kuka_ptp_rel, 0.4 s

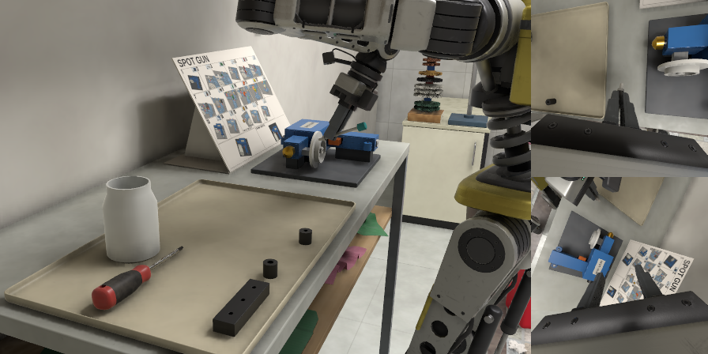R joints 101 23 -72 96 98 -85 -74, 441 20 335, 18 39 -90, 44 79 43, 54. L joints 97 30 -107 140 73 -102 115, 305 154 131, 30 33 -89, 15 -94 -30, 5. Torso joints 466. Base. Camera -328 1050 391, 64 -70 -31, -74 -68 1

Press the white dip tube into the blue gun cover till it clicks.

R: PTP_REL {A1 -0.10, A2 -0.05, A3 -0.11, A4 0.06, A5 -0.13, A6 0.11, A7 0.06}
L: PTP_REL {A1 -3.21, A2 -22.96, A3 -11.65, A4 -11.86, A5 -20.53, A6 -0.49, A7 27.56}
L: GRIP(0.1)
SET_torso({t1 1.3})
